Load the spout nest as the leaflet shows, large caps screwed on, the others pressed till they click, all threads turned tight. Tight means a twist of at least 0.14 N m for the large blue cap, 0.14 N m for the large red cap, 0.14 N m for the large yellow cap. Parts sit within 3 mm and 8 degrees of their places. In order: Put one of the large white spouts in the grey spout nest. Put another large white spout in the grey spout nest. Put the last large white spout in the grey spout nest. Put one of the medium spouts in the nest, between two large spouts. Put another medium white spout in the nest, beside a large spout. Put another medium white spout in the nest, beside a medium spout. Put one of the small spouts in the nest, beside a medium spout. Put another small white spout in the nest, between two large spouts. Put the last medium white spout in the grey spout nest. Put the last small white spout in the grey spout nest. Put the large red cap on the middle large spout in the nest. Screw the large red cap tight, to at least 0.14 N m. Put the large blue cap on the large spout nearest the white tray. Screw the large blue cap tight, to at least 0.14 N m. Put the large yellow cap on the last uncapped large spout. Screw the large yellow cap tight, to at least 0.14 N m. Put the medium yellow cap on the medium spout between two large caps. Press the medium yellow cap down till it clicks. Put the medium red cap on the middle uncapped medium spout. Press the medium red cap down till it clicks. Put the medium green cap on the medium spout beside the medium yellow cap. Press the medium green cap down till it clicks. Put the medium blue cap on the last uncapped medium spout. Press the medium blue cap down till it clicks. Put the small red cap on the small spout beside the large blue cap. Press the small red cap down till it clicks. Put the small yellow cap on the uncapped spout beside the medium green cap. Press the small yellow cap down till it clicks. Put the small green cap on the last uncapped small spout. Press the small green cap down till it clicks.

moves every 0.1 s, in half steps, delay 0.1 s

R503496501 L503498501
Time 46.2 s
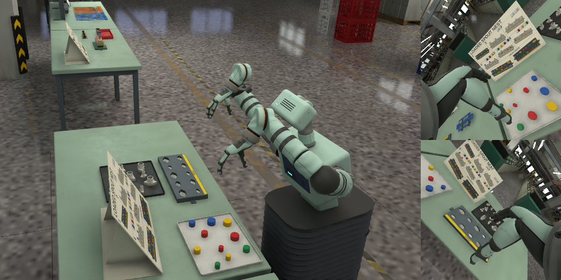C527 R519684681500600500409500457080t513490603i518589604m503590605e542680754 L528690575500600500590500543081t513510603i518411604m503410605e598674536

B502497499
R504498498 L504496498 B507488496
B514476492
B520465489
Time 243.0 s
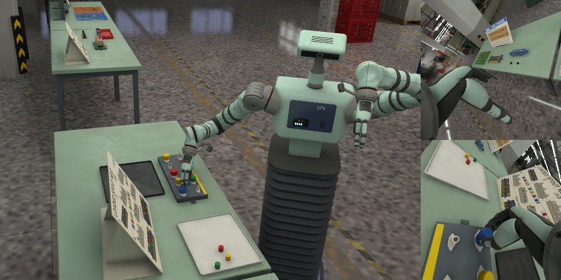C527 R486745646500600499471499404020t513521605i518554605m503553606e521717734 L621644551500600500520500598081t513510603i518411604m503410605e693620600

R479498626500490500500e551456585
R480498623500488500500e552456573
R480498623502488499500e550458562
R478498624502490499500e548460552
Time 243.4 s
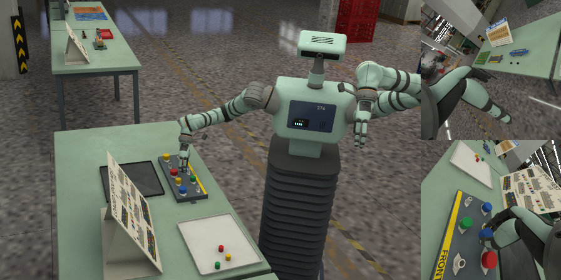C527 R481745673500600499479499402020t513521605i518554605m503553606e533707750 L621644551500600500520500598081t513510603i518411604m503410605e693620600

R478498624500490500500e541464541
R480498623501490502500e536466535
R481500621503490501500e526470526
R482502612502490499500e518480516
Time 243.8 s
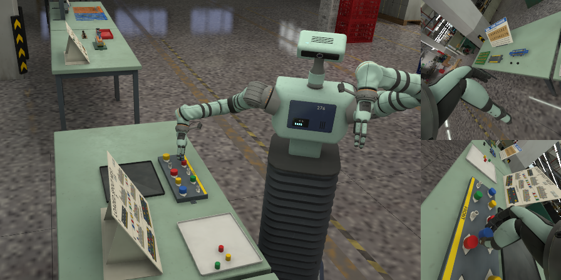C527 R477745701499600499487499401020t513521605i518554605m503553606e541700758 L621644552500600500520500598081t513510603i518411604m503410605e693620600

R484504596502492499500e512502502
R489508567502494499500e507512495
R496508536
R498506516
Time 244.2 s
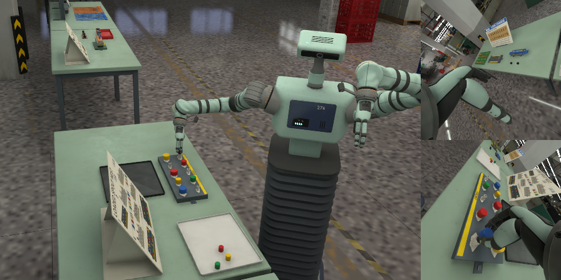C527 R474747716500600499492499400020t513521605i518554605m503553606e543701758 L621644552500600500520500598081t513510603i518411604m503410605e693620600

Rt500505499i500498500
hold
Rm500497499
R502496499
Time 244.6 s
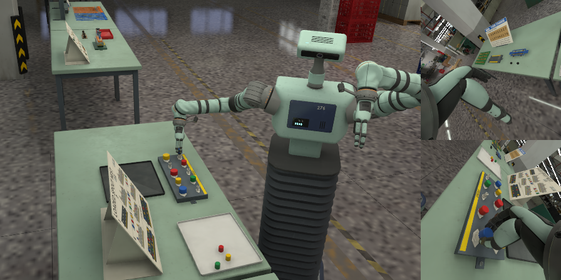C527 R474748717500600500492500400020t513521605i518554606m503553606e543701758 L621644552500600500520500598081t513510603i518411604m503410605e693620600

hold
R502496499
hold
R502496499
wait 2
R502504499
R504512498
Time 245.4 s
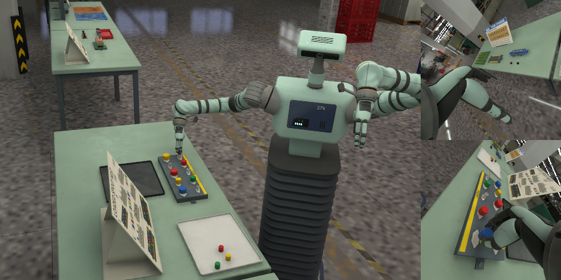C527 R474748716500600500492500400020t513521605i518554606m503553606e543701758 L621644552500600500520500598081t513510603i518411604m503410605e693620600

R504514498
R502514499501500502500
R503514501
R503512501
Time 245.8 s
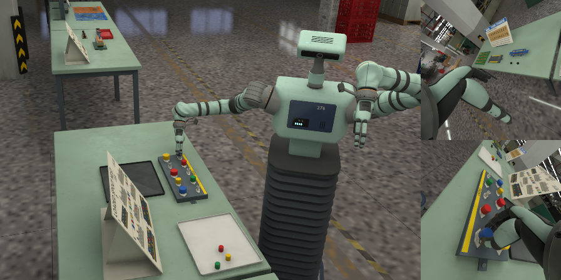C527 R474752716499600500492500400020t513521605i518554606m503553606e544704756 L621644552500600500520500598081t513510603i518411604m503410605e693620600

hold
hold
hold
hold
hold
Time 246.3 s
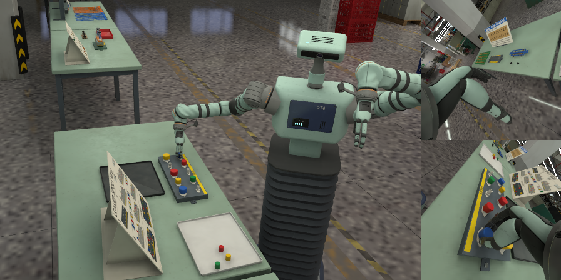C527 R474753716499600500492500400020t513521605i518554606m503553606e544704756 L621644552500600500520500598081t513510603i518411604m503410605e693620600

R501498502
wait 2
Rt499504499m500498499
R501498502500498500500t500501500i500499500m500499500
Rt500499500i500501500m500501500
R502492499500500500500t500499500i500502500m500501500
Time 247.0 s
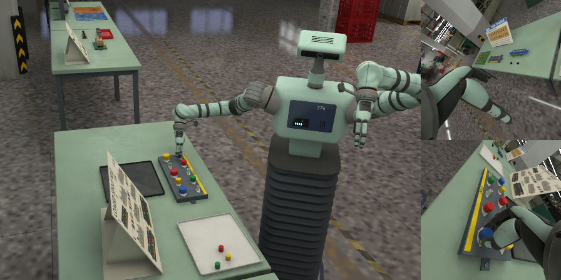C527 R474753716499600500492500400021t513520605i518554606m503554606e543704756 L621644552500600500520500598081t513510603i518411604m503410605e693620600

R502476499t500498500i500502500m500502500
R501464502t500498500i500503500m500503500
R503466507t500495500i500507500m500507500
R504476516t500497500
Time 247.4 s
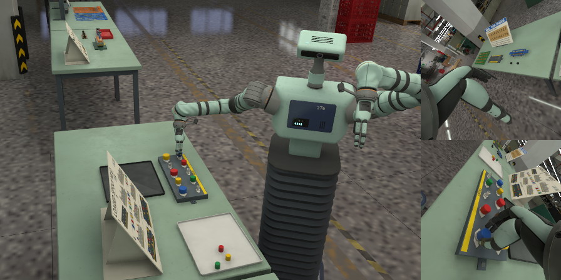C527 R474748716499600500492500400026t513518605i518557606m503556606e543700758 L621644552500600500520500598081t513510603i518411604m503410605e693620600

R505488526t500499500i500504500
R503498533
R503508523
R503516507
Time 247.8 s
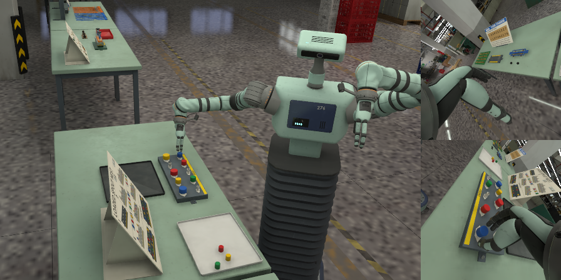C527 R475747722499600500492500400033t513516605i518562606m503562606e545699759 L621644552500600500520500598081t513510603i518411604m503410605e693620600

R502516499
R501516497e502518490
R502518499m500501500
R501524502
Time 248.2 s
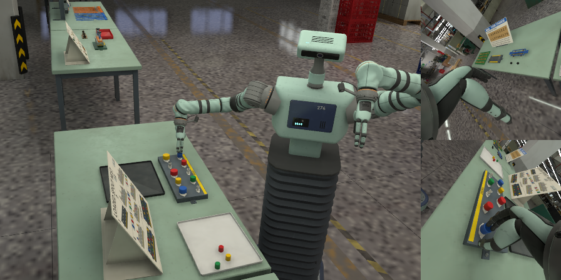C527 R475750722499600499492499400031t513517605i518561605m503560605e545702758 L622644551500600500520500598081t513510603i518411604m503410605e693620600

R499522503
Rm501503501
Ri500503501m501504502
R499522503504500498500
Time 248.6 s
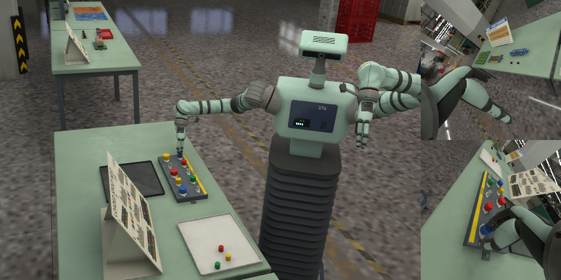C527 R475750721499600498492498400030t513517605i518560605m503560604e545702757 L622644551500600500520500598081t513510603i518411604m503410605e693620600

Ri500504501m501505502
R500520504t500498500i500507501m501507502
R500508504t500494500i500512501m501513502
R501492497i500513501m500514502
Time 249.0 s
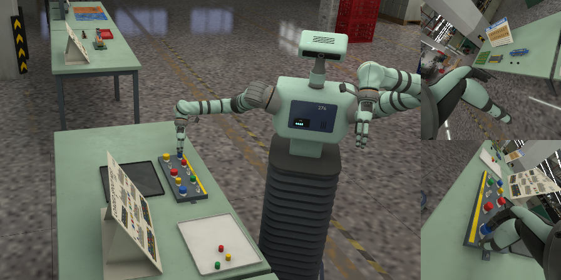C527 R475750722499600498492498400035t513515605i517563605m504563605e545702758 L622644551500600500520500598081t513510603i518411604m503410605e693620600

R509474464i500512501m500512501
R519462431i500502500m500504500
R531468404i500496500m500496500
R539482386m499494500e492520486
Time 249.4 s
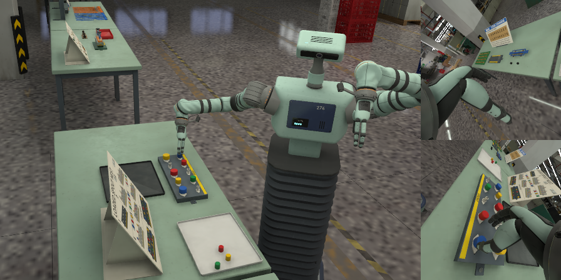C527 R479745708499600500492500400049t513511605i518571606m504573606e545700759 L621644552500600500520500598081t513510603i518411604m503410605e693620600

R538492380i500496500e484530478
R536496379m500498499e474530474
R537496381e465532469
R537496381e460536461
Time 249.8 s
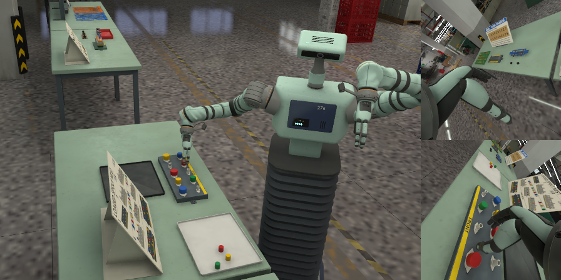C527 R486744681499600501492501400045t513510605i518568606m504568605e539707753 L621644552500600500520500598081t513510603i518411604m503410605e693620600

R538496380e451536451
R538496380e447538442
R537496381e445540430
R537496381e444540419
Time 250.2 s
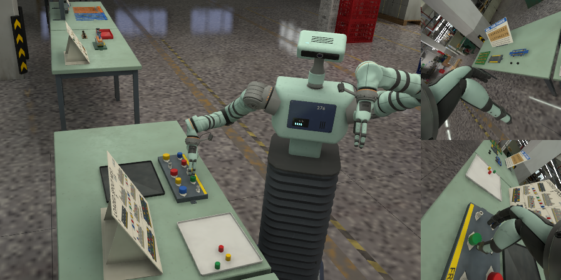C527 R494744654499600500492500400045t513510605i518568606m504568605e527715740 L621644551500600500520500598081t513510603i518411604m503410605e693620600

R539496382e449538409
R539496382e454536400
R537494381e461534391
R537494381e470530382
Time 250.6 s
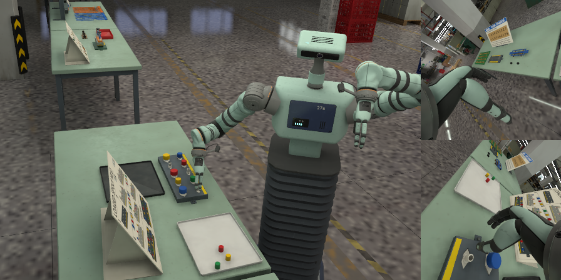C527 R501744631499600500492500400045t513510605i518568606m504568605e518721724 L621644551500600500520500598081t513510603i518411604m503410605e693620600

R538496380e480526380
R539496382e490520378
R537496382e501516378
R537496381e512508378
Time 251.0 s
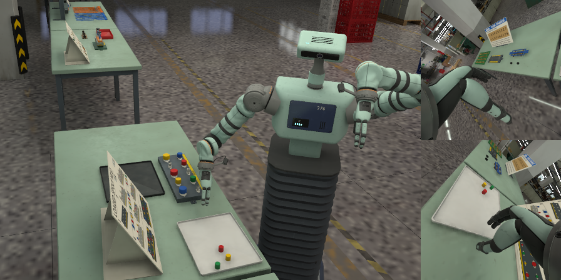C527 R508744604499600500492500400045t513510605i518568606m504568605e513727698 L621644551500600500520500598081t513510603i518411604m503410605e693620600

R538496380e519500379
R539498382e525494383
R537502382
R536506385
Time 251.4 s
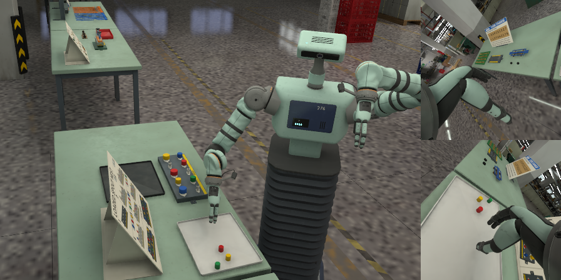C527 R517745573500600501492501400045t513510605i518568606m504568605e517726665 L621644551500600500520500598081t513510603i518411604m503410605e693620600

R534520399
R529532419
R517534452
R507530482
